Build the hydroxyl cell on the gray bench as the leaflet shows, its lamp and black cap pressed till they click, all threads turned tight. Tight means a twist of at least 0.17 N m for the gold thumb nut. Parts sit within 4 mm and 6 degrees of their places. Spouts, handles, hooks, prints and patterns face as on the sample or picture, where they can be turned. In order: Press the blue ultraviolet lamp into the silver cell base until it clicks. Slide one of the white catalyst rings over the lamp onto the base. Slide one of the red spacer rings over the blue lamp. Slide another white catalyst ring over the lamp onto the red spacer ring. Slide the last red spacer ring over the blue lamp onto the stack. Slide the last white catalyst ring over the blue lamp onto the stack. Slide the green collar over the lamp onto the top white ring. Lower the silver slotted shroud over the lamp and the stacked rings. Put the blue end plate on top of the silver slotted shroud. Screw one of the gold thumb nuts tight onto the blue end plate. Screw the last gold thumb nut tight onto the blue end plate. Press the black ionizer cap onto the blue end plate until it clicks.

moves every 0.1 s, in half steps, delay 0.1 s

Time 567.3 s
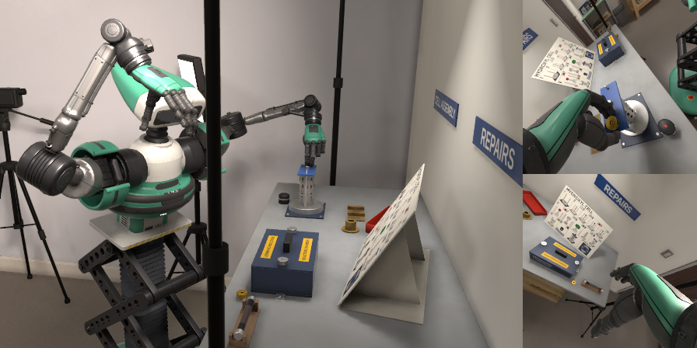C516 R447552517500600500597500475096t515488623i521606624m504606625r487607622l472604602e381575510 L541615690499600501479499598032t515477625i524430625m506430625r490460566l479461559e462591736

L500500500499426498500t500495500i500505500m500505500
L499498498499468498500t500495500i500505500m500505500
Lt500495500i500506500m500505500
Lt500495500i500506500m500501500
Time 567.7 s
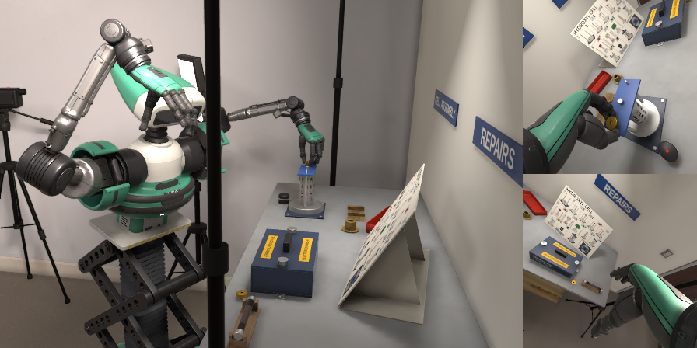C516 R447553517500600500597500475096t515488623i521606624m504606625r487607622l472604602e381575510 L541615689500600500440500580024t515473625i524434626m506434626r490460566l479461559e453588736

Lt500499499i500501499m500501499
Lt501487496i499505498m500506497r500500499l500500499
Lt502477492i498511496m500512495r500500497l500500497
Lt503473490i498514496m500513495l501500497
Lm499513495r500500497
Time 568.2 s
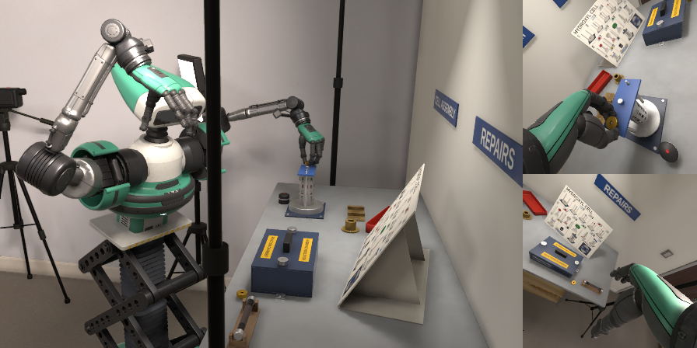C516 R447553517500600500597500475096t515488623i521606624m504606625r487607622l472604602e381575510 L541615690500600500440500580019t515470624i524436625m506435625r490460565l479461558e453588736

Lt503473490m499513495r500500497l501499498
Li497514495l501499498
Lt503472489m500514494r500500497l500500498
Ll500500498
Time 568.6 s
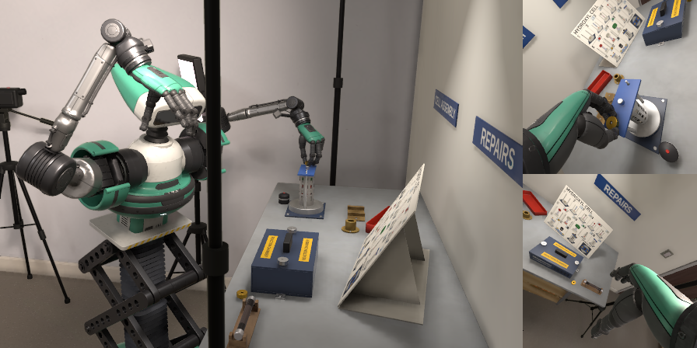C516 R447553517500600500597500475096t515488623i521606624m504606625r487607622l472604602e381575510 L541615689500600500440500580018t515470624i524437625m506436625r490460560l479460554e453588736

Lt504471488r500499497l500500498
L502498499t504470488i498515495l500499498
hold
Lr500499498l500499499
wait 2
L502498499500522500500r499499499l500499499
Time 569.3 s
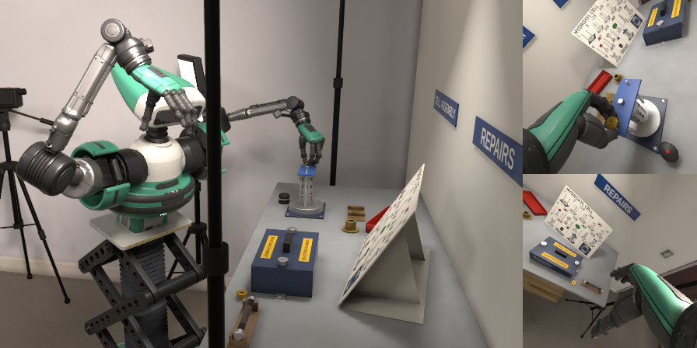C516 R447553517500600500597500475096t515488623i521606624m504606625r487607622l472604602e381575510 L541615690500600500440500580018t515470624i525438625m507436625r490458557l478459552e453588736

L503500501498544501500
L503500501498556501500
L502498499500552500500
L499498498500534500500t498470488i497516494m499511495
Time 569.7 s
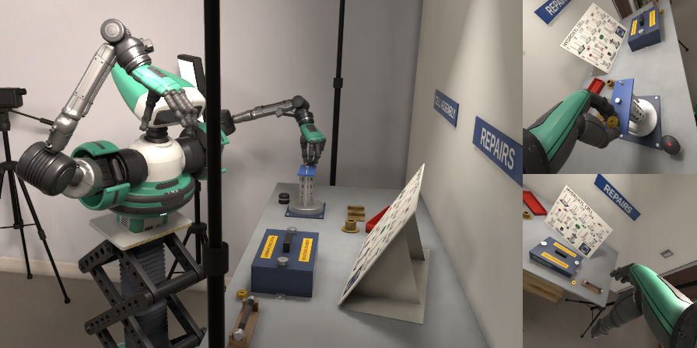C516 R447552517500600500597500475096t515488623i521606624m504606625r487607622l472604602e381575510 L541615690500600500461500592018t520470624i525437626m506438625r490457556l478458551e459591736

hold
Lt494470488m500509496
hold
Lt493471488
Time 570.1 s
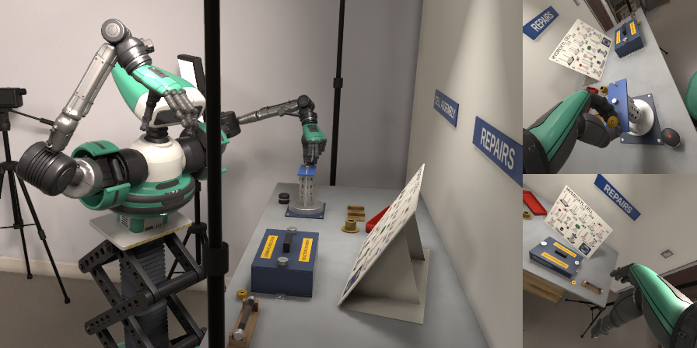C516 R448553517500600500597500475096t515488623i521606624m504606625r487607622l472604602e381575510 L542615690500600500474500597017t522470624i525437626m506439624r490457556l478458551e463592736

L500498500500514500500
L500498500500534500500t492471488
L499500498500550500500
L499500498500554500500
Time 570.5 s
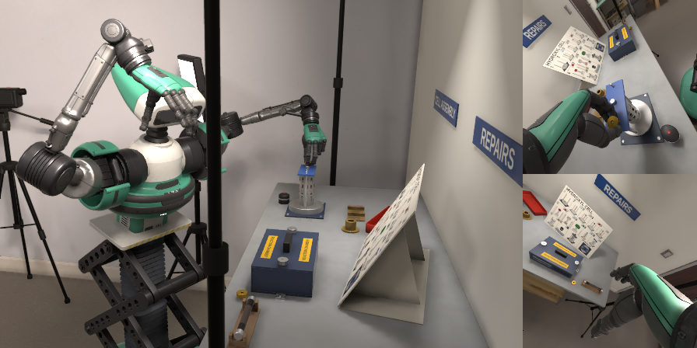C516 R447552517500600500597500475096t515488623i521606624m504606625r487607622l472604602e381575510 L541615690500600500493500600016t522469624i525438625m506437625r490457556l478458551e468592735

L503498501500544500500t491472488i497514495m500512495
L504498500500524500500
Lt488472488i497513495
hold
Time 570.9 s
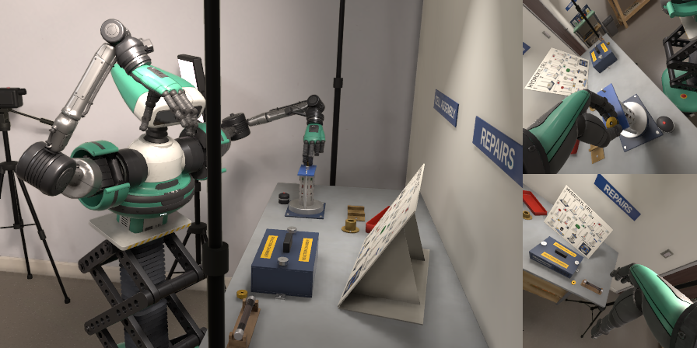C516 R447553517500600500597500475096t515488623i521606624m504606625r487607622l472604602e381575510 L541615690500600500513500599015t523468624i525439625m506437625r490457556l478458551e473593734

hold
Lt495480493i498509497m500510496
L507500501t496493498i499503499m500504498
Lt501501500i500498500m500501500
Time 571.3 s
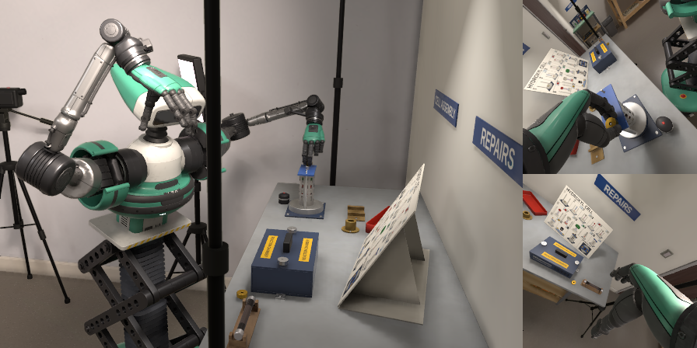C516 R447552517500600500597500475096t515488623i521606624m504606625r487607622l472604602e381575510 L541615690500600500513500599016t522468624i525440625m506435625r490457556l478458551e473593734

L507496501t500502500i500498500m499500500
L506482499t499502500i500498500m500499500
L503466496500498500500t499502500i500498500m500498500
L498452472500488500500t498505500i500495500m500495500r500501501l500501501
